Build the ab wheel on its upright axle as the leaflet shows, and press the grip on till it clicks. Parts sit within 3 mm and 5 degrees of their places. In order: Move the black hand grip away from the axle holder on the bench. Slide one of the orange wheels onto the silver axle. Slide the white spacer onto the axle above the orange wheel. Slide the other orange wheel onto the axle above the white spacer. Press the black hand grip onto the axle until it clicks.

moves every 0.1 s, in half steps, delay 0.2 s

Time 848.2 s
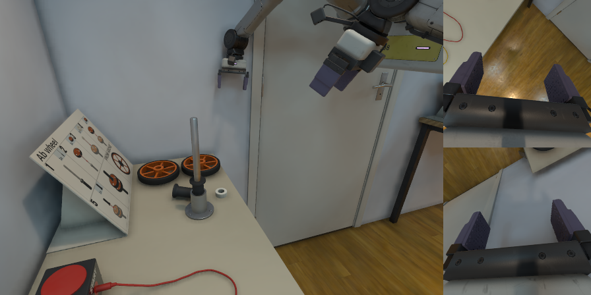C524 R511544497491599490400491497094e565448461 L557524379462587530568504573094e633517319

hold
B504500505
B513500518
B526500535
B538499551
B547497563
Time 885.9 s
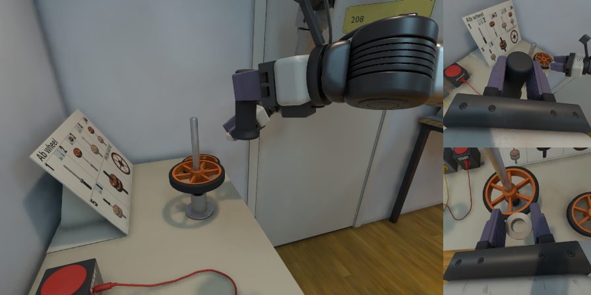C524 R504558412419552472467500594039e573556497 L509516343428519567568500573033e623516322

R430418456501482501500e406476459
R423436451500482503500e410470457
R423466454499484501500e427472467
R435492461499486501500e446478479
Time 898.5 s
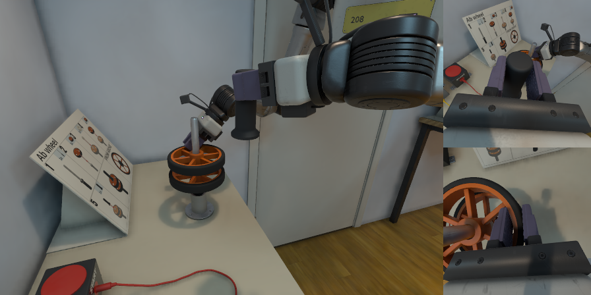C524 R474573414433572481472500596018e556554485 L509516343428519567568500573033e623516322

R500500500
hold
R501496501 L497500506
R508476503 L483502532
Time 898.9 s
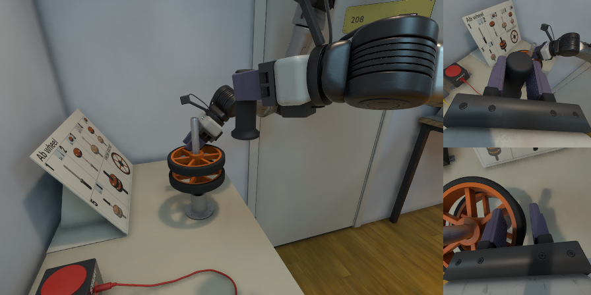C524 R474573414433572481472500596036e556554485 L509516343428519567568500573033e623516322

R517454506501502501500 L467504562
R521438514501508504500 L455504587
R522436521501516507500e517504490 L450504594
R523438531501526510500 L450504600
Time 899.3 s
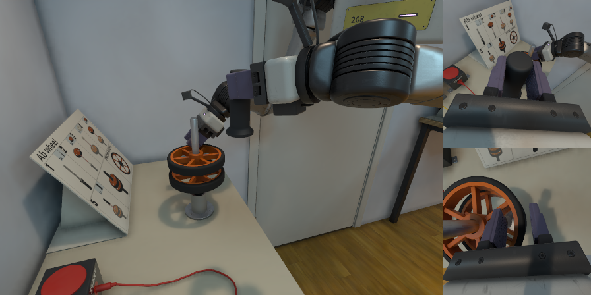C524 R476570414433572481472500596036e556554486 L507516347428519567568500573033e620517323

R522440545501534513500 L450504600
R521442559499536517500 L451504601
R519444566501536518500 L453506600
R518448567500536521500 L454508598
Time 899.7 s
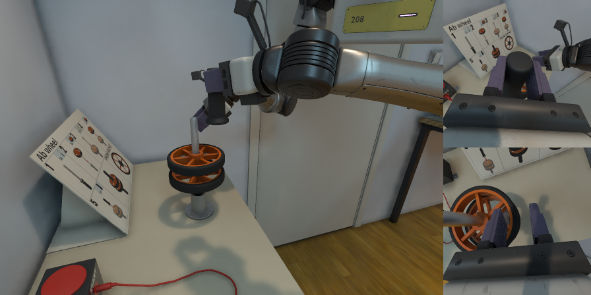C524 R481556420426567493489498599036e561555485 L496517369428519567568500573033e610518331

R515450567500536521500 L454508595
R510458561501530518500 L458506584
R507466550499524514500 L467504568
R504480529500514508500 L481502539
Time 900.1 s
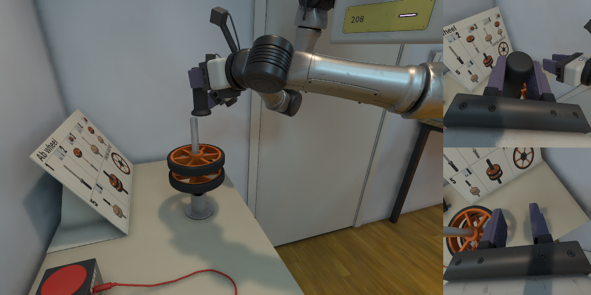C524 R485545434418556512514498599036e566556487 L486519389428519567568500573033e599517340

Re509502498
hold
L500500497
hold
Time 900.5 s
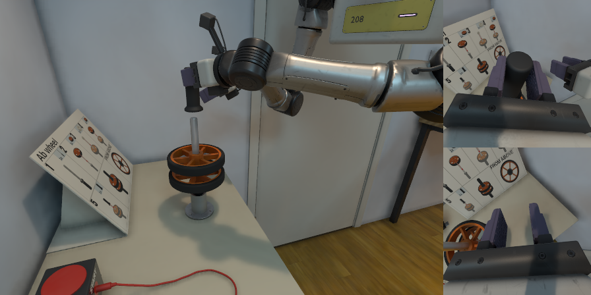C524 R486540441416550521525500597036e567556488 L482519399428519567568500573033e593517346

L500502500500500500505
L500512500
L500526500
L500532500
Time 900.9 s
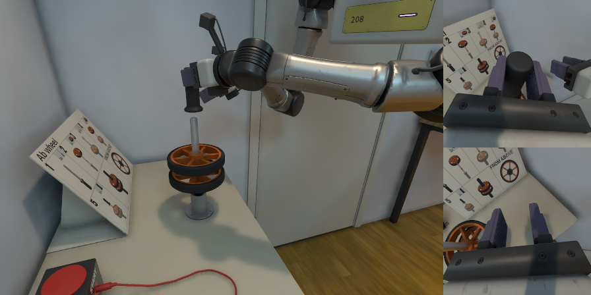C524 R486540441416550521525500597036e568556488 L481519399428519567568500573033e593517346

L500536500
L500540500
L500552500
L500572500
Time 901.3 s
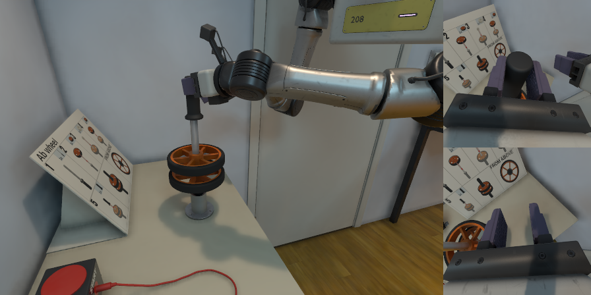C524 R486540441416550521525500597036e568556488 L481525398428519567568500573033e594520349

L500590500
L501582501
L501564501
L500546500
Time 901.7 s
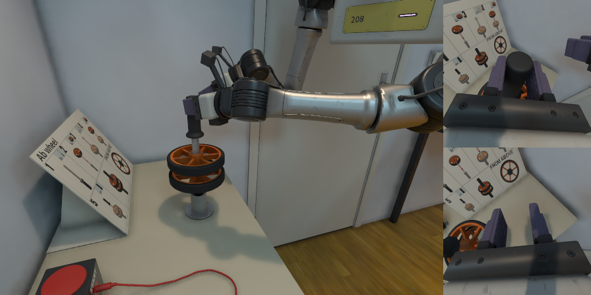C524 R486540441416550521525500597036e568556488 L481539398428519567568500573033e595526356

L500536497
L500530500
L503536500
L506538500
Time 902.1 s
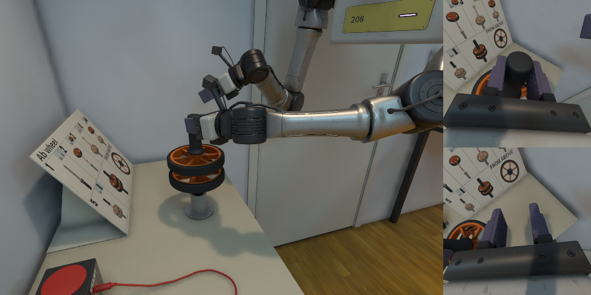C524 R486540441416550521525500597036e568556488 L481549399428518567568500573033e595529361

hold
hold
hold
hold
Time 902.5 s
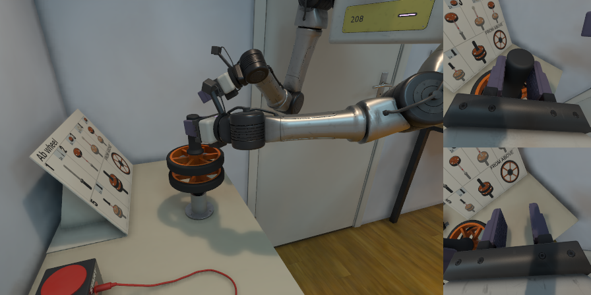C524 R485540441416550521525500597036e568556488 L481550399428516568568500573033e595529364

L507512499
L507500499
L506492497
L501484499
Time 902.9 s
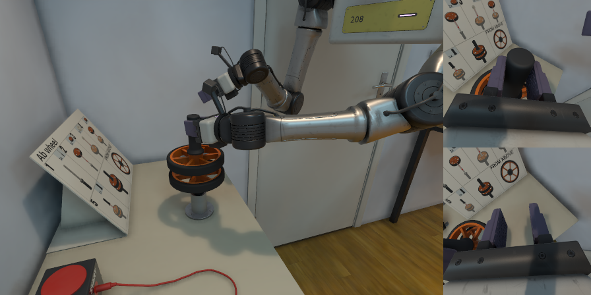C524 R485540441416550521525500597036e568556488 L481550399428517567568500573033e595530363

hold
L497486500
L499494499500500500500
hold
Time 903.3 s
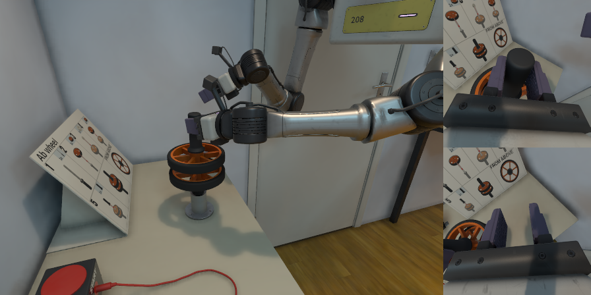C524 R486540441416550521525500597036e568556488 L482549399428519567568500573033e596529361

hold
L500504500
L500512500
L500512500
hold
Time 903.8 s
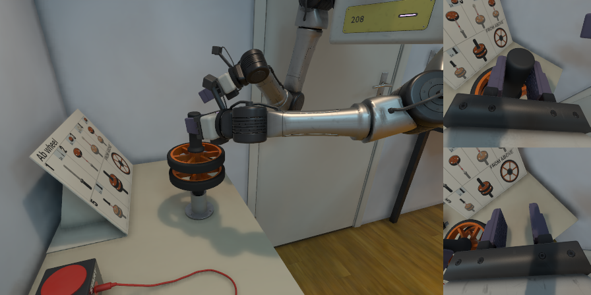C524 R486540441416550521525500597036e568556488 L482549399428519567568501573033e596529361

hold
hold
L500500500500500500521
hold
hold
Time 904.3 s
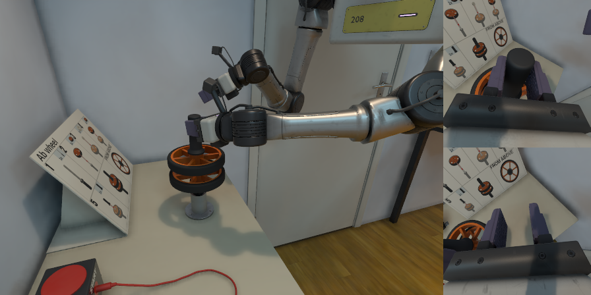C524 R486540441416550521525500597036e568556488 L482550399428519567568500573033e595529362

hold
hold
hold
L504500496
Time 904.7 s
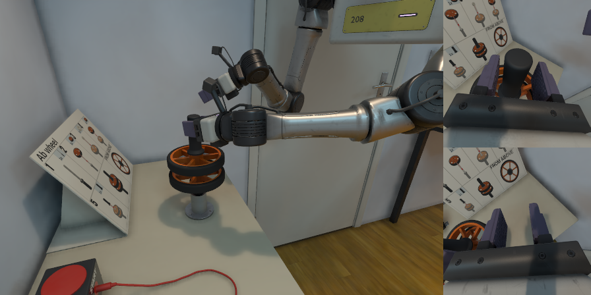C524 R486540441416550521525500597036e568556488 L481550399428519567568500573054e595529362

L521494478
L543488458
L559478443
L565466441
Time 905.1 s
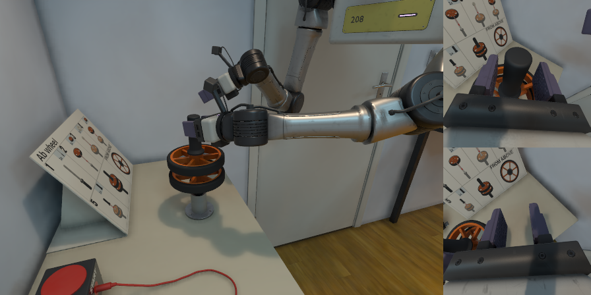C524 R486540441416550521525500597036e568556488 L483550397428519567568500573054e597530360

L565450441
L564442439
L556446446e555490442
L544458460
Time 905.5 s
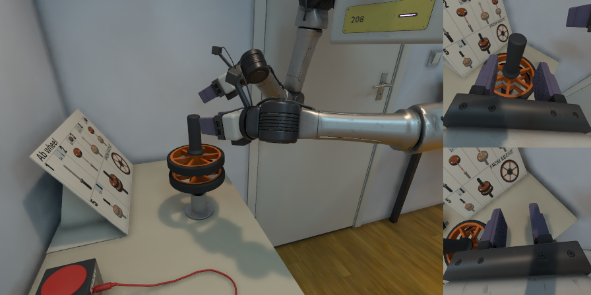C524 R486540441416550521525500597036e568556488 L496543386428520566568501574054e610530345

L525476480
hold
hold
hold
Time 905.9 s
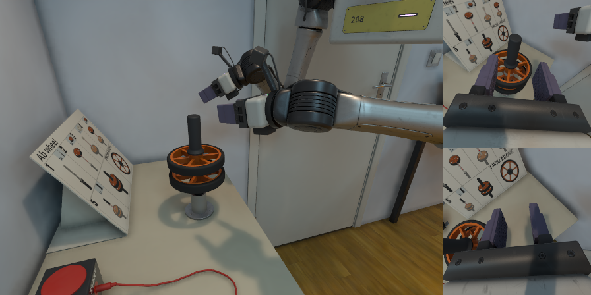C524 R486540441416550521525500597036e568556488 L505535377428520566568500574054e619528335

L500500500
hold
hold
hold
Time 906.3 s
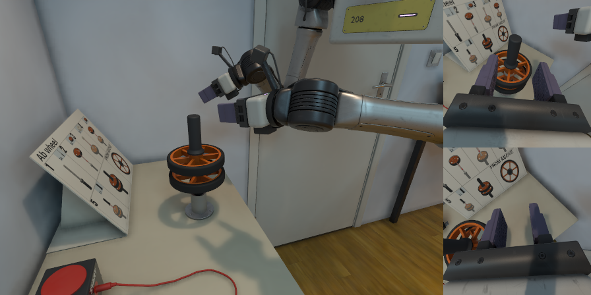C524 R486540441416550521525500597036e568556488 L505534377428519567568500573054e619528335

hold
hold
hold
hold
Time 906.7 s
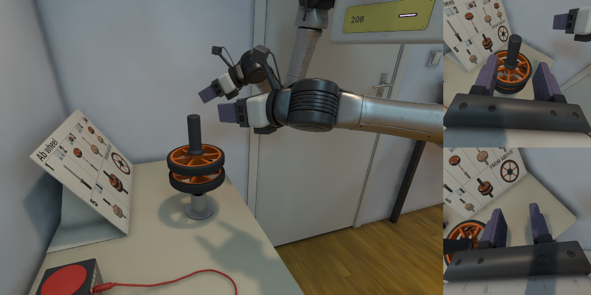C524 R486540441416550521525500597036e568556488 L505534377428519567568500573054e619528335

hold
hold
hold
hold
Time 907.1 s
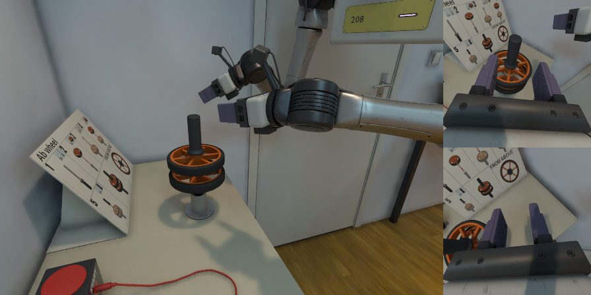C524 R486540441416550521525500597036e568556488 L505534377428519567568500573054e619528335

done
